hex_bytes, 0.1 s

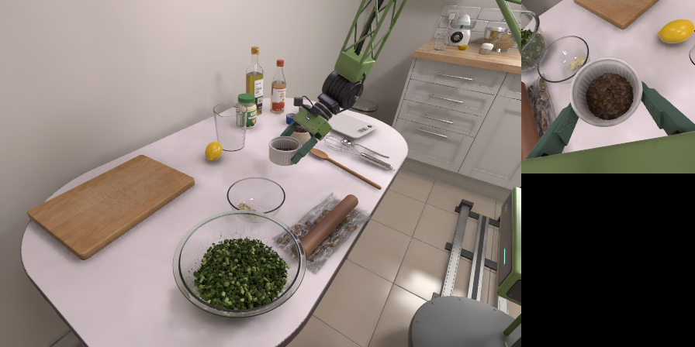R 91 441 762, -64 70 -31, -43 0 90, 91. Base. Camera 545, 2 57 82, 100 -3 0

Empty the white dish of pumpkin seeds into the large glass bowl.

8D07CA79F800800800374800800800
